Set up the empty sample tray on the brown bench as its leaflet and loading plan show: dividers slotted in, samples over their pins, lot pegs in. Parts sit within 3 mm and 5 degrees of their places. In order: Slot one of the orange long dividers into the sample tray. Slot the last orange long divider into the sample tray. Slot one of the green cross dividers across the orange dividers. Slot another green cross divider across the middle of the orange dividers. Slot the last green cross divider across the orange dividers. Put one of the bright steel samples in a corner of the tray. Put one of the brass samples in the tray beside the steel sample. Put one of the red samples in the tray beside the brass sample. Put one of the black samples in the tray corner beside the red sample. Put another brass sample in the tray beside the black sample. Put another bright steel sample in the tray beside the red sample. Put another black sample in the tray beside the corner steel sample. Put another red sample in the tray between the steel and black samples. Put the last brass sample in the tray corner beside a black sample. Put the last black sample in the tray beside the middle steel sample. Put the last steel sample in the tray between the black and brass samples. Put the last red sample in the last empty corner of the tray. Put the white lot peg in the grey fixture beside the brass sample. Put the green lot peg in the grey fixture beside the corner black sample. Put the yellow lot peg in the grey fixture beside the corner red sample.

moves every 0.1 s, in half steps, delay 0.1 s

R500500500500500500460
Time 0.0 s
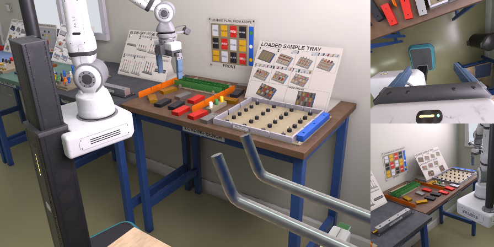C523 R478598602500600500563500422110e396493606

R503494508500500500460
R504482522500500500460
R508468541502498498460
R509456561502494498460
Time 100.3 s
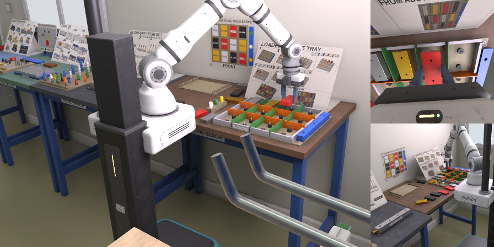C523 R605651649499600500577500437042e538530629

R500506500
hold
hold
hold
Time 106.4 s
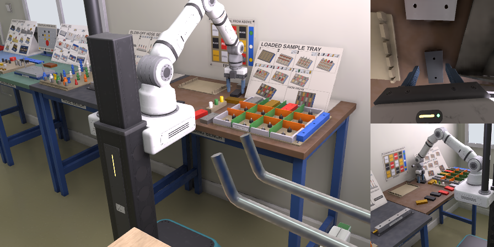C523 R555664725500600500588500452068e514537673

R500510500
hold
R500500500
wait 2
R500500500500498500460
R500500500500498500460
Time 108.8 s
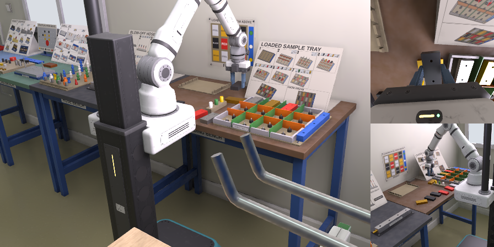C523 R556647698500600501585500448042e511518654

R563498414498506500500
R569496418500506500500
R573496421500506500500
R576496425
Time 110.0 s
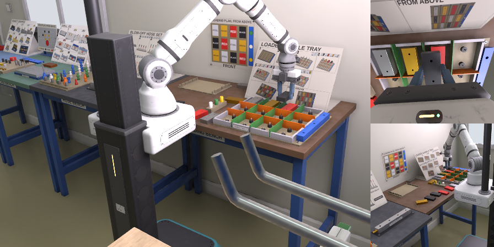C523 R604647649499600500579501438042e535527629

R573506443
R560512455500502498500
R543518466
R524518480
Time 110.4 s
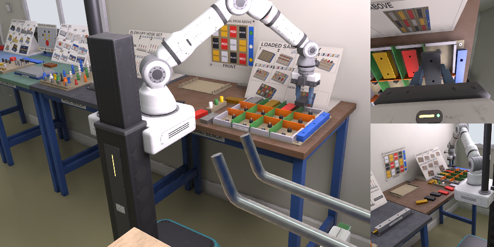C523 R619649637499600500577501437042e544536623

R509516493
R500510500
R498504500
hold
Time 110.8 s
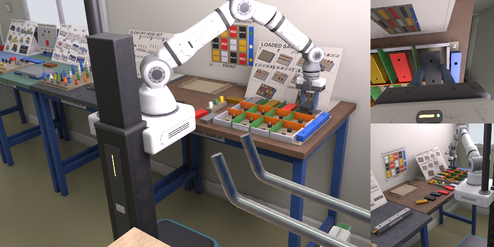C523 R623654635499600500577500437042e547540622

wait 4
R498494500
hold
hold
hold
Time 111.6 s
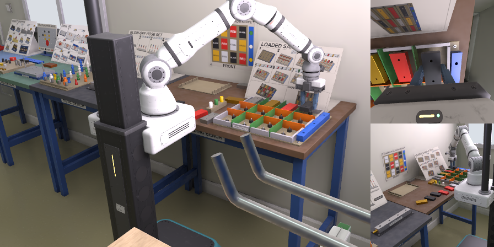C523 R622654635499600500577500437042e547540622

R498504500
R498514498
R498520498502500500500
R498518500
R498516500
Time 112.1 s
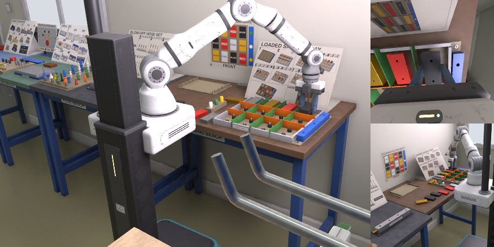C523 R622657635499600500577501437042e548542622

R500514500
R500510500
R500502500
hold
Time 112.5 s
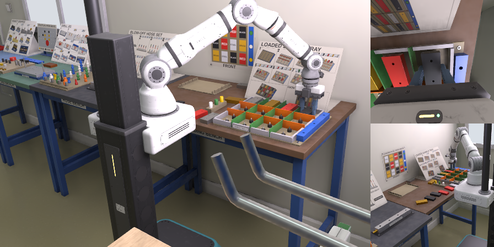C523 R622661635499600501577501437042e549544622

hold
R498500500500500500514
R498500500500500500512
hold
hold
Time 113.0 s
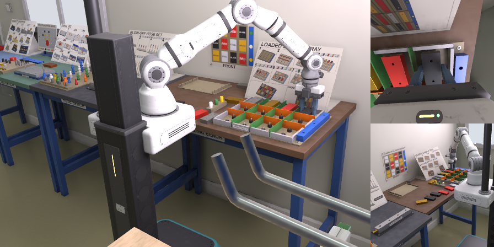C523 R622661635500600500577500437049e549544622

hold
hold
R500490498
R500474500
R492452505500502500500
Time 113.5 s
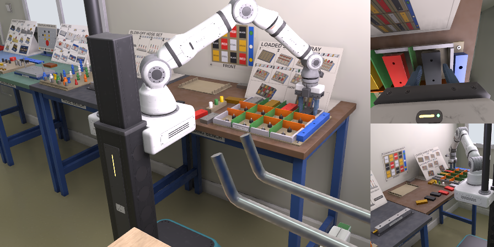C523 R622660635500600500577501437054e549544622

R481432516500504500500
R466432529500512500500
R451450540500524500500
R444470547500532500500
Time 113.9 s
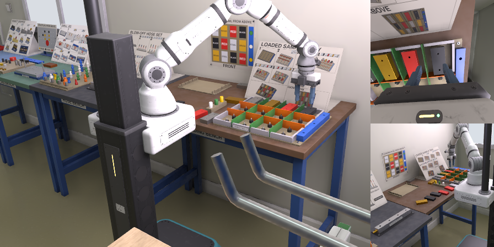C523 R617647639500600501573500431054e543535623

R444484549500536500500
R444492547500536502500
R446496547500536502500
R444498547500536500500
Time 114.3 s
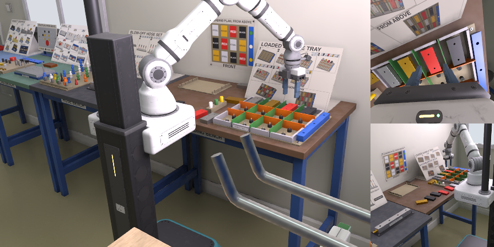C523 R606644648500600500555500417054e535527628

R444500549500536500500
R444498549500536500500
R444500547500538500500
R444500547502538500500
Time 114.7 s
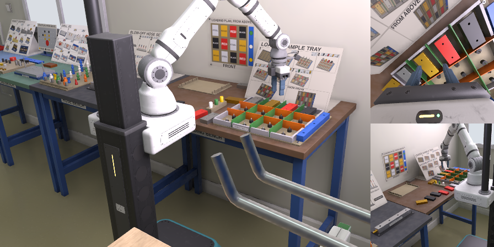C523 R593643660500600500527500404054e529522633

R444500547502536502500
R446500547500536502500
R444500547500536500500
R444500549500536500500
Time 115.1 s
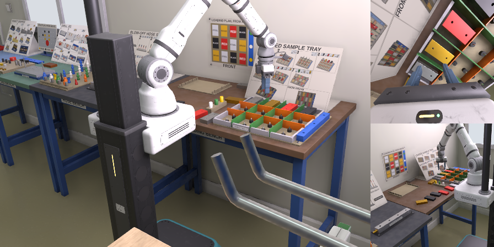C523 R581643671500600500499500400054e522519638

R444498549500536500500
R444500547500536500500
R444500547502536500500
R444502547502536502500
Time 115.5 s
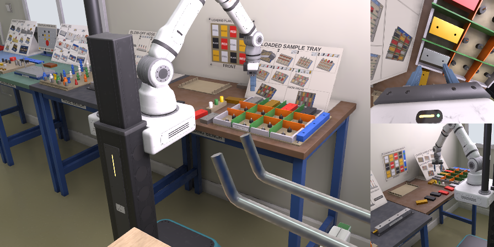C523 R569643681500600500472500404054e516516644

R444506547500536502500
R444512549500532500500
R444520549500524500500
R453528540500514500500
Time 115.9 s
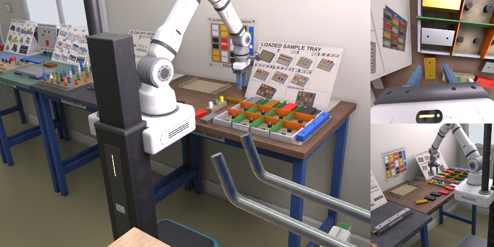C523 R557645692500600500449500414054e511516649

R470536527
R485534513
R494526505502500502500
R498516500
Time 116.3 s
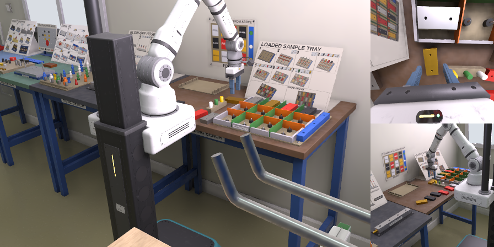C523 R551652697500600499446500416054e510519656

hold
R500502500
hold
hold
hold
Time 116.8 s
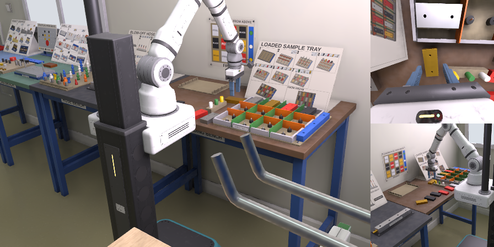C523 R551654697500600500446500416054e511520656

R500512504
R503528508
R503540506
R500542502
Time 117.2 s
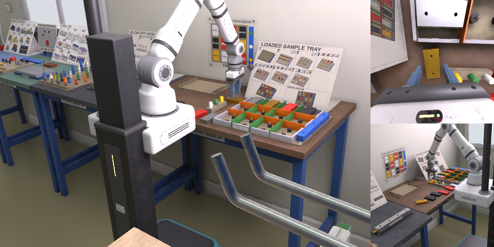C523 R551658698500600500446500416054e512522658

R498534500500498498500
R500524500
R500514500500500500500
R500506500
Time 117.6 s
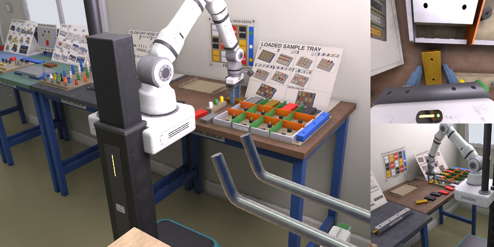C523 R551665698500600500447500416054e515527661

R500502500
hold
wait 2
R500498500500500500460
R500500500500500500460
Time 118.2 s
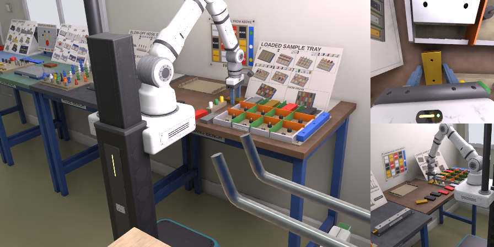C523 R551666698500600500446500416054e515527662

R500500500500500500460
R500500500500500500460
R500498500500500500490
R500498500500500500490
R500488500500500500490
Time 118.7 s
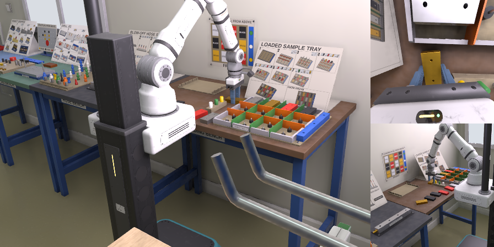C523 R551666698500600500446500416042e515527662

R500470498
R505446488500496500500
R509422469500488500500
R516420450500478500500
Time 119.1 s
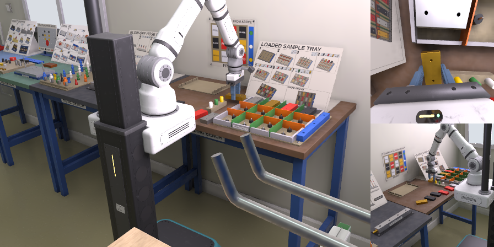C523 R552658696500600500448500414042e514524659

R519440436500468500500
R522462426500464500500
R525478424500462500500
R527486421500462500500
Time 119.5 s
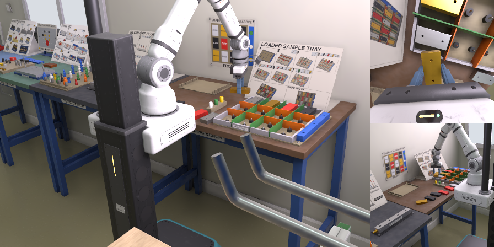C523 R556647682500600500470500405042e511514647

R529492421500462500500
R533496423500462500500
R538496424498462500500
R542496426498462498500
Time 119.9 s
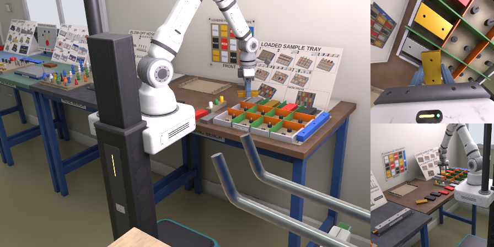C523 R563646665499600501498501400042e513512638

R544496428500460498500
R546496428500460500500
R548496430500462500500
R550496431500462500500
